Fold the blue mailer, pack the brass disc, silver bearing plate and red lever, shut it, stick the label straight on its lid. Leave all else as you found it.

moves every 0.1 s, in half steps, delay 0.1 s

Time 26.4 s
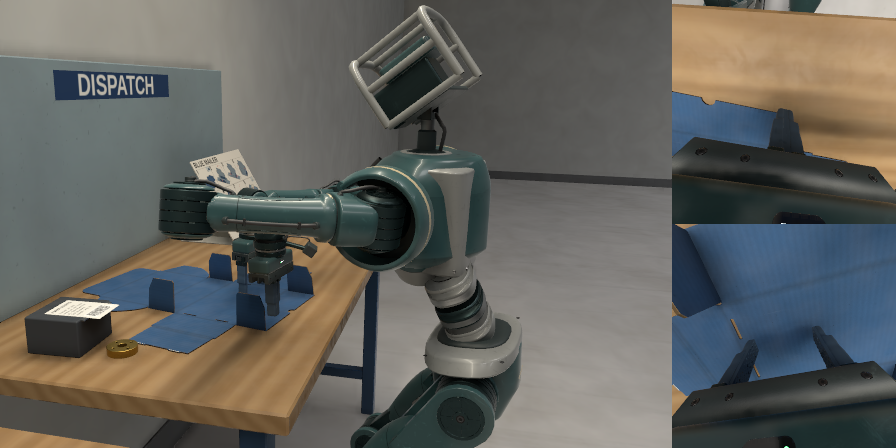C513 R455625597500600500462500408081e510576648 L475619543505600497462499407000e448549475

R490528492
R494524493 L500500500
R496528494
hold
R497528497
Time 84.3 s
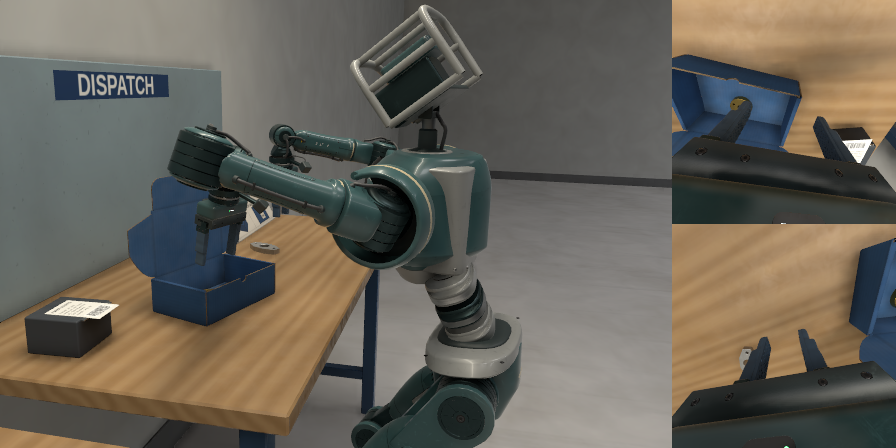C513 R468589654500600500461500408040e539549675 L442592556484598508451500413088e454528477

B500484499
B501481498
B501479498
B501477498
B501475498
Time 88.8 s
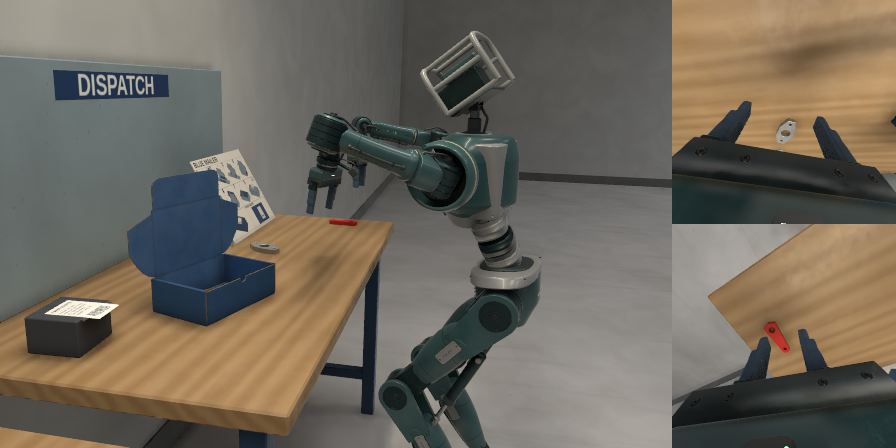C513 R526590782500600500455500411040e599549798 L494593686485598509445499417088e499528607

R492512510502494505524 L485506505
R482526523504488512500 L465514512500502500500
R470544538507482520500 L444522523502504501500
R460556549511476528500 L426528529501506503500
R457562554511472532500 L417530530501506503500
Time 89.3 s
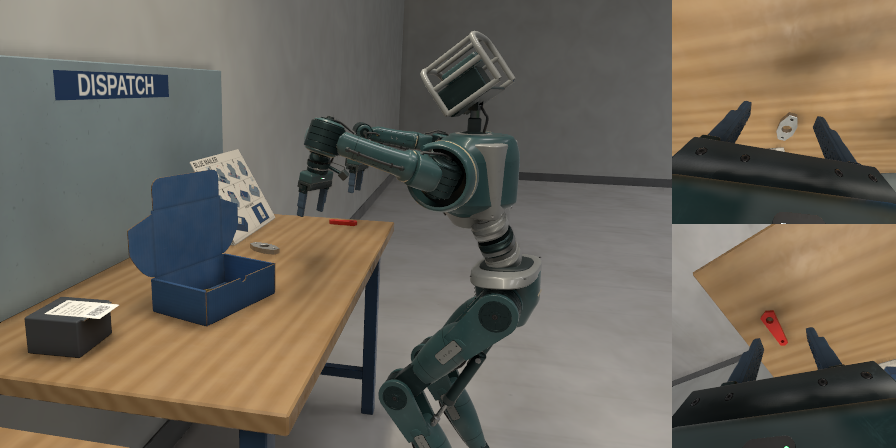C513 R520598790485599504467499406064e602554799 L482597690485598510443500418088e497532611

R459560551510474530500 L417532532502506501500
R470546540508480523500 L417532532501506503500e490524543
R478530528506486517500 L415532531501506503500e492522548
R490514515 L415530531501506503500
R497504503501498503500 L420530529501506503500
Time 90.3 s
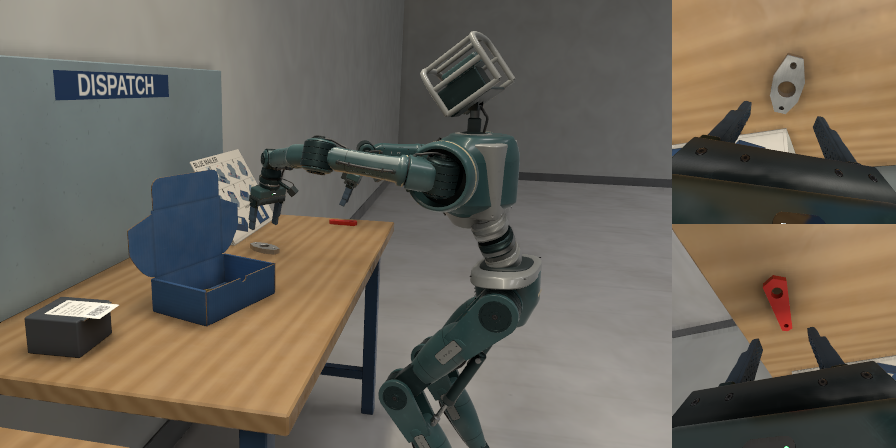C513 R513609799466594506483500401064e607560800 L449610703484598513436500423088e494544631

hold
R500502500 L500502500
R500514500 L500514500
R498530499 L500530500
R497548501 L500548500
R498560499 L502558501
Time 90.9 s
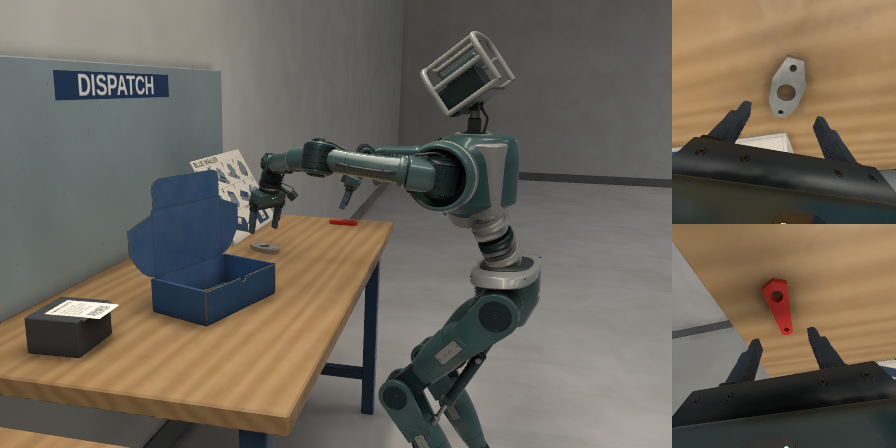C513 R512615799466594506483500401064e606562800 L449616703484598514436500423088e494548631

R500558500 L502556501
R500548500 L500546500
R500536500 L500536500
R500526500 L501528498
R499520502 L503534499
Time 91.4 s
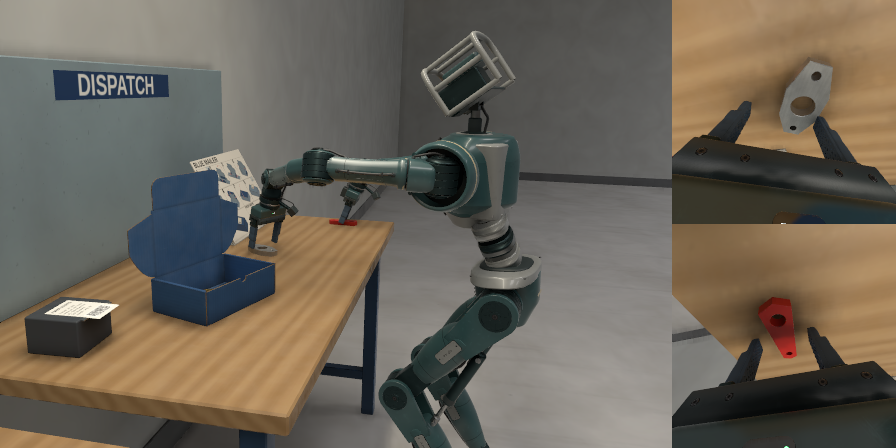C513 R513627798466594506483500401064e606566799 L449625703483598513436499423088e494552632

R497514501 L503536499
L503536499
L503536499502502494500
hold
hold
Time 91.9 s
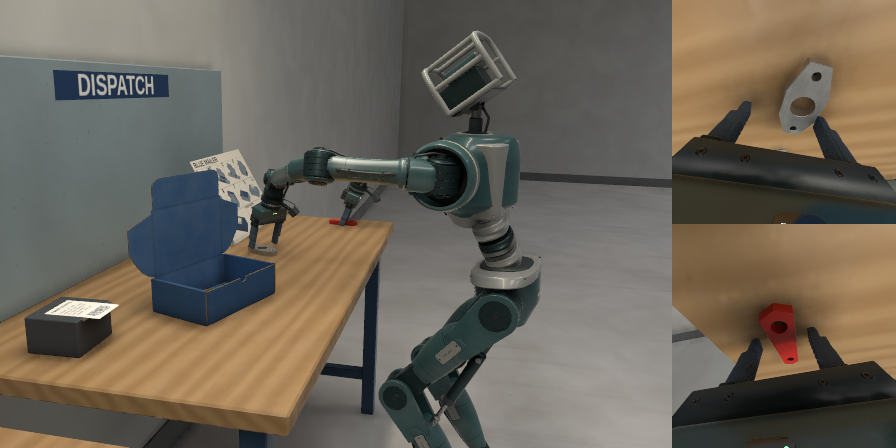C513 R513628798466594506483500401064e606567799 L449625703480597511436496423088e494552633

L503520499
R496502500500502500460 L501508496
R497500501500502500460 L500494489505502491500
R497500501500500500460 L498484478504504495500
R498500499500500500460 L496490473503504497500
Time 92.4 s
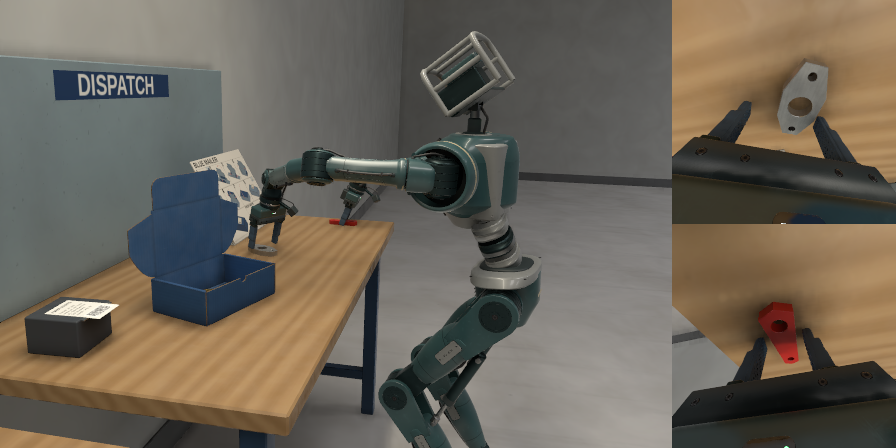C513 R513628799466594506483500402046e606567799 L449624701483598512435498424088e494552632

R499500497500500500460 L496506471503504499500
R500500500500500500467 L496522481
L498530493
L500526500
L500516500
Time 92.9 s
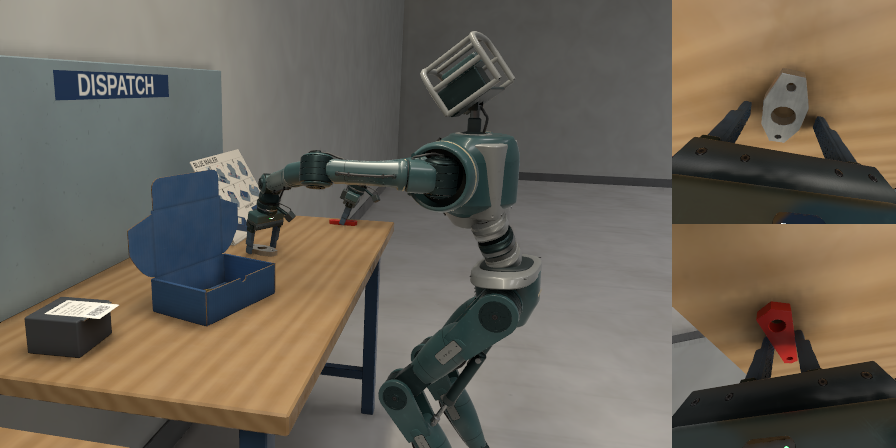C513 R512628798466594505483499402029e606567799 L448628697484598514433500425088e493553626

L500508500
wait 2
L500504500
L500500500498500499460
L500500500498500499460
L500500500500500500460
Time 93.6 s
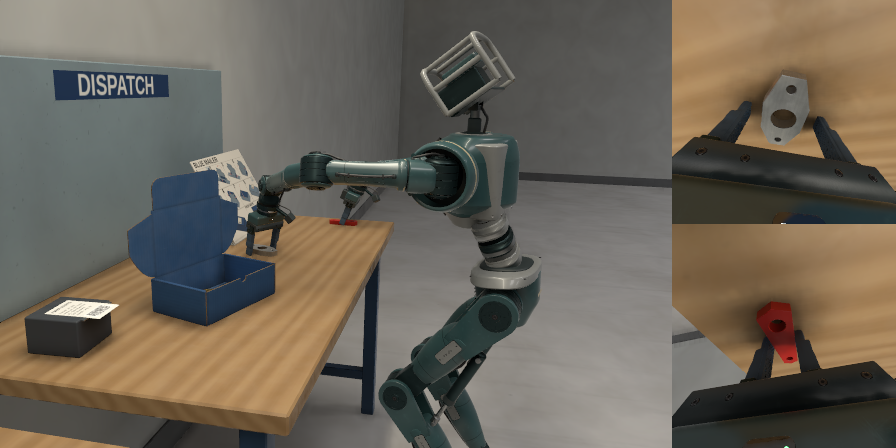C513 R512628798466594505483499402029e606567799 L448628697485598514433500425082e493554627

L498500499500500500460
L498500499500500500460
L500500500500500500460
L500500500500500500490
L500500500500500500490
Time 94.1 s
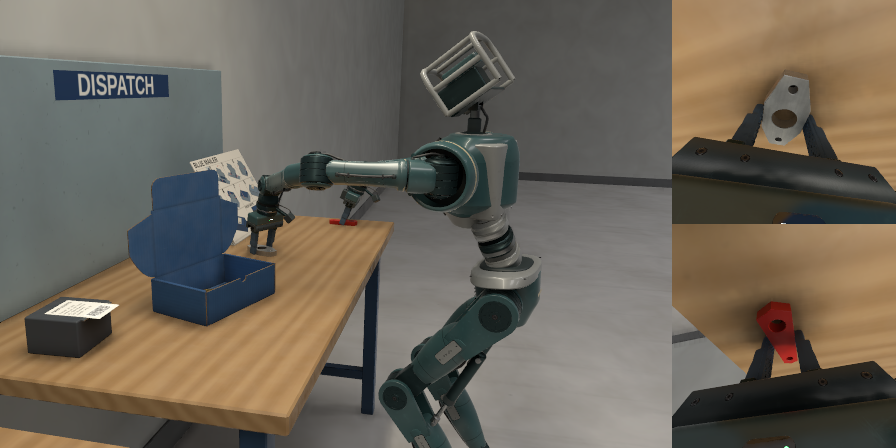C513 R512628798466594505483499402029e606567799 L448628697485598514433500425054e493554627

L500500500499500502490
Re500502500 Le499492502
hold
hold
hold
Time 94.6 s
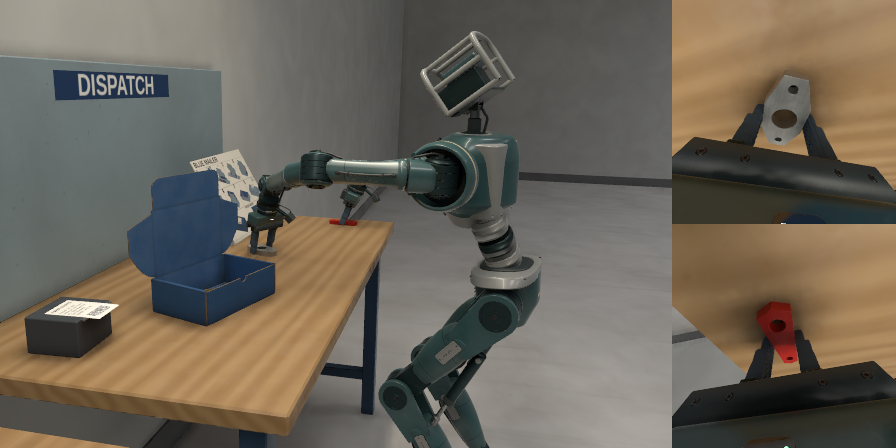C513 R512628798466594505483499402029e606567799 L448628697484598514433500425054e493553627

hold
R500488500 L500488500
R500474500 L502474501
R505454498500502500500 L506456502
R515442495500506500500 L517446505
R535438488500516500500e529468509 L540446513501498498500
R556440479500526500500 L563454520501496498500
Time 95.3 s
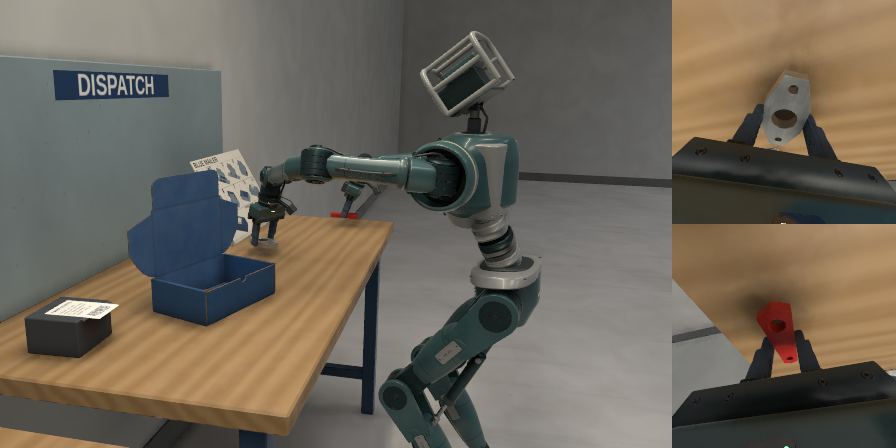C513 R514619798466594506481500402029e608564800 L450620697484598514433500425054e493549625

R568442475500532500500 L579462524500496500500
R573444473498536499500 L586464527500496500500
R573444473498536499500 L588464528500496500500
R570448474498534499500 L588464528500494500500e508464514
R553462480498526499500 L588466528e509464521
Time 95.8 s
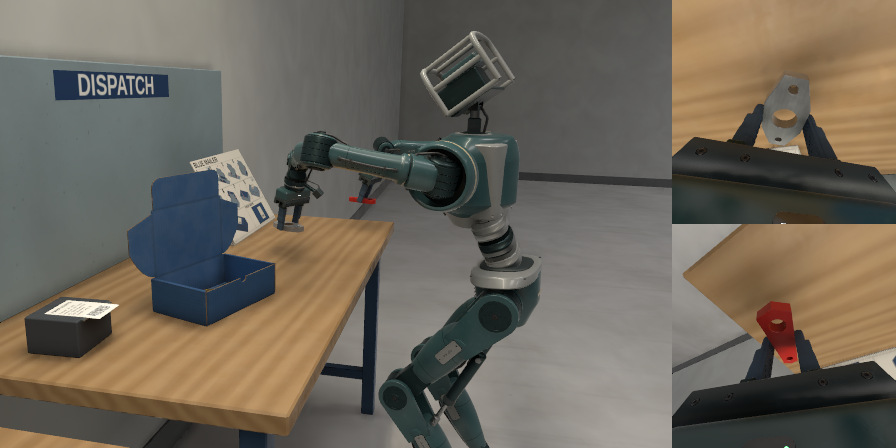C513 R533602791470594517450500413029e624556802 L473608704483598513437500423054e495538625

R532478489500516500500 L588466528501496498500e510468525
R513490494 L587466530501494498500
R503496497 L582466527
L567474522500496500500
L546482514
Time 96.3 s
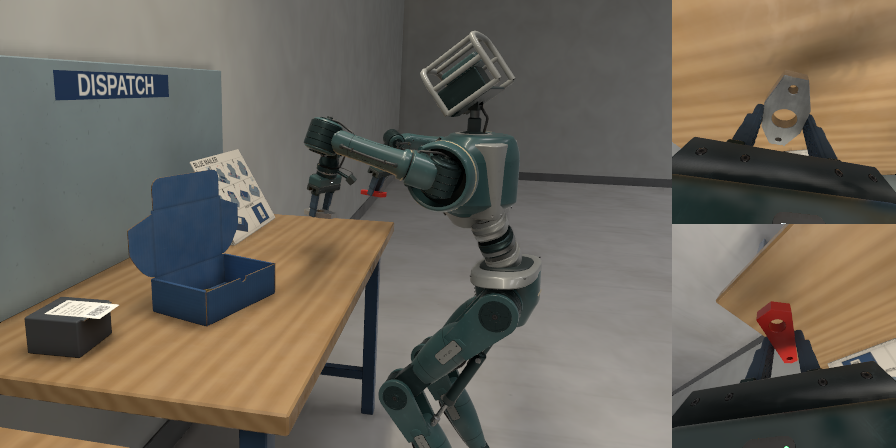C513 R539598789472594520441500419029e626555802 L494600711483598513440500420054e497531631

L523490507
hold
hold
hold
hold
B500502500
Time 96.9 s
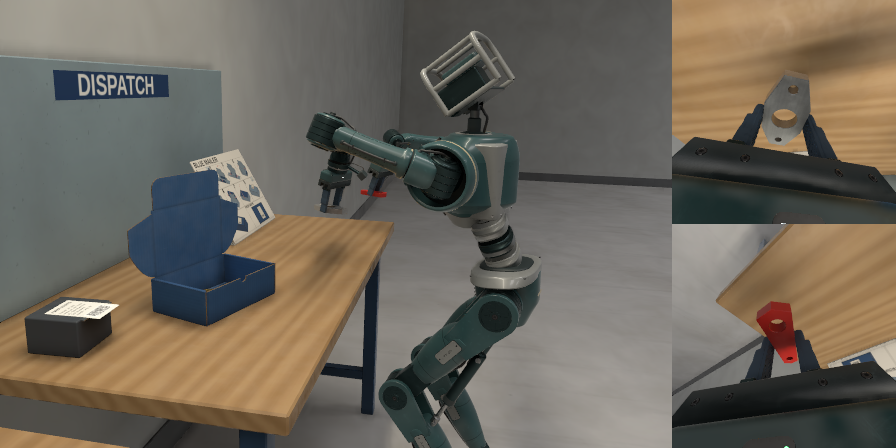C513 R539598789472594520442500419029e626555802 L501598713483598512441500419054e498529634

B500505501
B499507501
B499509501
B499511501
B499514501
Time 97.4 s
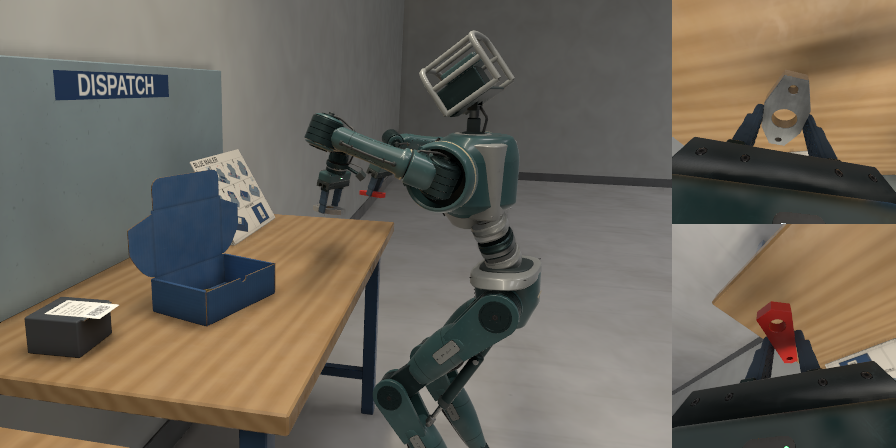C513 R538598785472594520442500419029e624555798 L499598710483598512441500419054e497529629

B499516502
B499518502
B498519502
B498521502
B498524503
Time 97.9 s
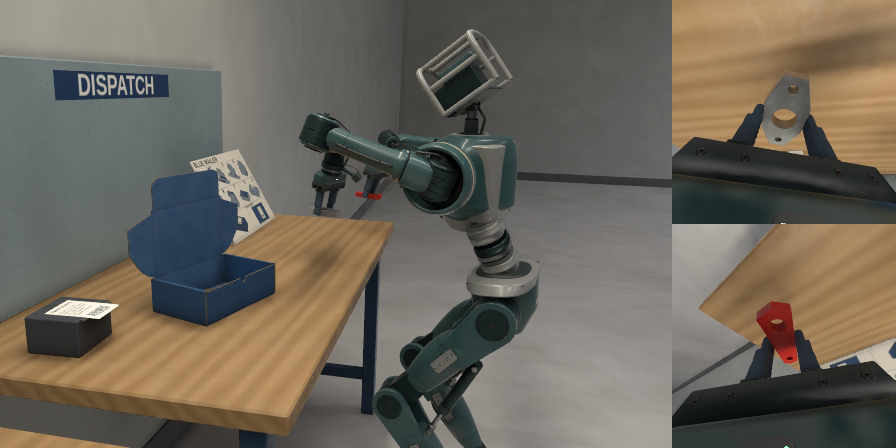C513 R534598777472594520442500418029e620555791 L495598701483598512442500419054e494529622

B498526503
B498527503
B498528503
B497530503
B497532503
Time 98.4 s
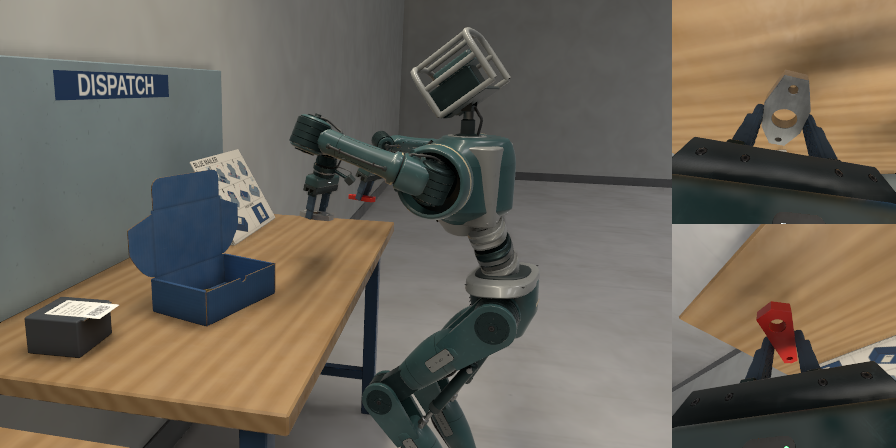C513 R527598763471594520443500418029e613555778 L490598687483598512443500418054e489529607

B497533504
B497534504
B497536504
B497537504
B497537504
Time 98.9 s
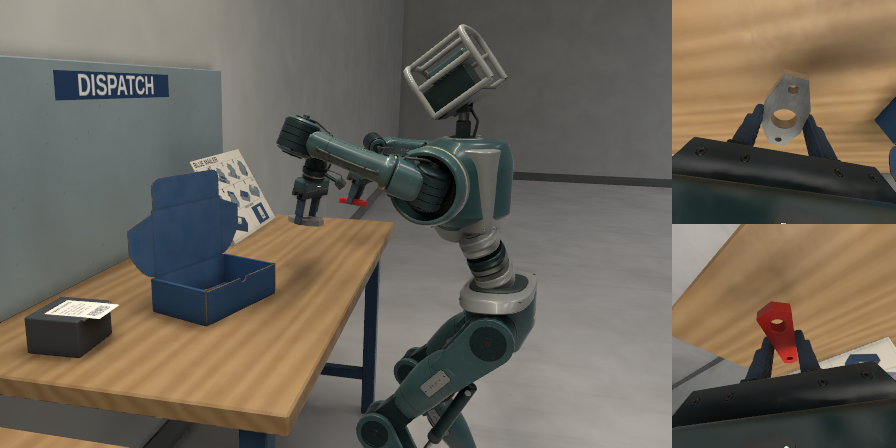C513 R519598745471594519444500417029e605555761 L483598668483598512444500417054e483529588

B497538504
B497539504
B497540504
B497540504
B496540504
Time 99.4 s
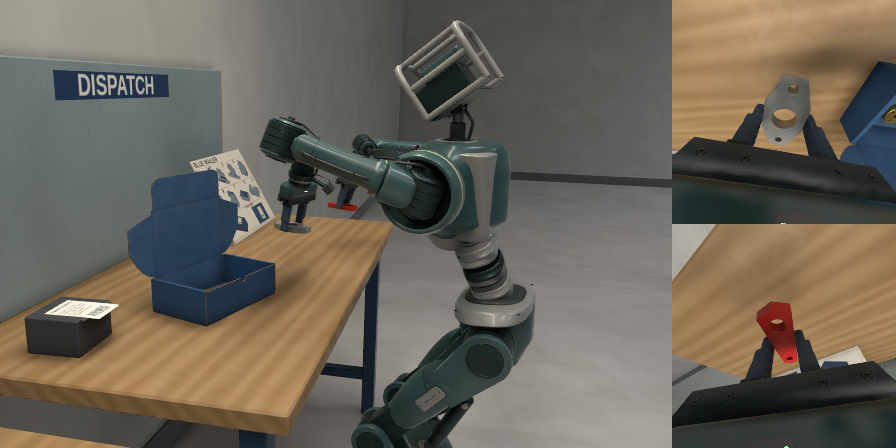C513 R510598724471594519446500416029e595555741 L474598646482598512445500416054e476529567

B496539505
B497539505
B497540504
B497540504
B497539504
